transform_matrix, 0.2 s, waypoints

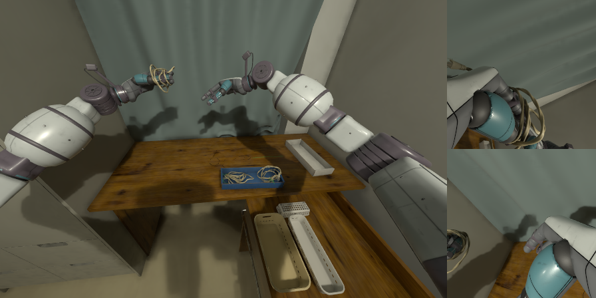R 833 70 547, -35 82 -46, 94 32 -14, 67, tips 21 -1 153, 22 120 155, 8 54 93. L 801 212 642, -7 -98 16, -100 7 0, 0, tips 22 -53 153, 31 -65 156, 6 -57 153. Base. Head 0 36. Camera 173 -1 751, 81 0 -58, 0 -100 0
right matrix: -0.029 0.937 -0.348 0.833 0.476 0.319 0.820 0.070 0.879 -0.142 -0.455 0.547; gripper: 0.067; thumb: 0.021 -0.001 0.153; index: 0.022 0.120 0.155; middle: 0.008 0.054 0.093
left matrix: 0.009 -0.997 -0.073 0.801 0.157 0.074 -0.985 0.212 0.988 -0.002 0.157 0.642; gripper: 0.000; thumb: 0.022 -0.053 0.153; index: 0.031 -0.065 0.156; middle: 0.006 -0.057 0.153
base: 0.000 0.000 0.000
head: 0.002 0.621

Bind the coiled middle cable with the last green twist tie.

right matrix: -0.061 0.946 -0.318 0.840 0.587 0.292 0.755 0.020 0.807 -0.141 -0.573 0.527; gripper: 0.061; thumb: 0.021 0.004 0.153; index: 0.022 0.115 0.155
left matrix: 0.009 -0.998 -0.067 0.808 0.169 0.068 -0.983 0.199 0.986 -0.003 0.170 0.639; thumb: 0.023 -0.065 0.148; index: 0.029 -0.052 0.151; middle: 0.005 -0.057 0.152
